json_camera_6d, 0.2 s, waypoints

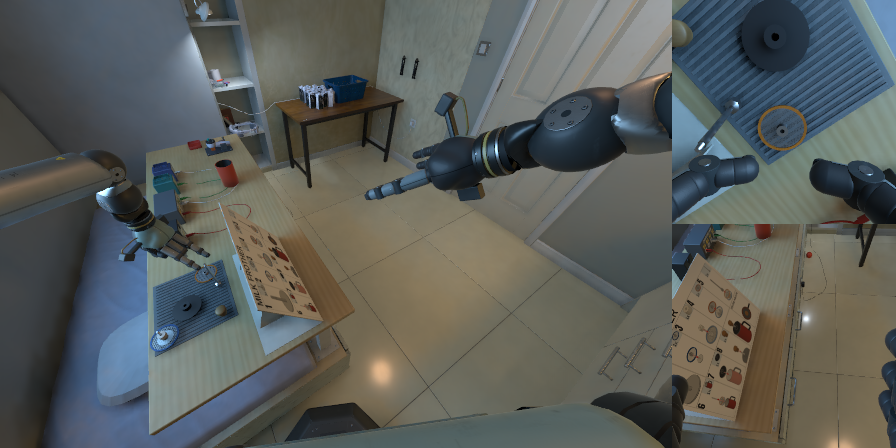R 123 -87 424, -51 2 86, 76 -47 45, 126, tips 0 -75 145, 23 74 147, 0 74 147, -23 74 147. L -494 104 678, 0 71 71, -99 -12 12, 30, tips 0 25 128, 23 -102 129, 0 -23 130, -23 -103 129. Base. Camera 739, 0 -70 -71
{"right": {"position": [0.123, -0.087, 0.424], "rotation": [-0.410, -0.885, -0.221, 0.759, -0.465, 0.455], "gripper": 0.126, "thumb": [0.000, -0.075, 0.145], "index": [0.023, 0.074, 0.147], "middle": [0.000, 0.074, 0.147], "ring": [-0.023, 0.074, 0.147]}, "left": {"position": [-0.494, 0.104, 0.678], "rotation": [-0.171, 0.694, -0.699, -0.985, -0.122, 0.120], "gripper": 0.030, "thumb": [0.000, 0.025, 0.128], "index": [0.023, -0.102, 0.129], "middle": [0.000, -0.023, 0.130], "ring": [-0.023, -0.103, 0.129]}, "base": [0.000, 0.000, 0.000]}

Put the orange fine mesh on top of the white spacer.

{"right": {"position": [0.123, -0.087, 0.424], "rotation": [-0.410, -0.885, -0.222, 0.759, -0.466, 0.455], "gripper": 0.126, "thumb": [0.000, -0.075, 0.145], "index": [0.023, 0.074, 0.147], "middle": [0.000, 0.074, 0.147], "ring": [-0.023, 0.074, 0.147]}, "left": {"position": [-0.489, 0.091, 0.722], "rotation": [0.081, 0.708, -0.702, -0.997, 0.057, -0.057], "gripper": 0.030, "thumb": [0.000, 0.024, 0.129], "index": [0.023, -0.102, 0.130], "middle": [0.000, -0.023, 0.130], "ring": [-0.023, -0.102, 0.129]}, "base": [0.000, 0.000, 0.000]}
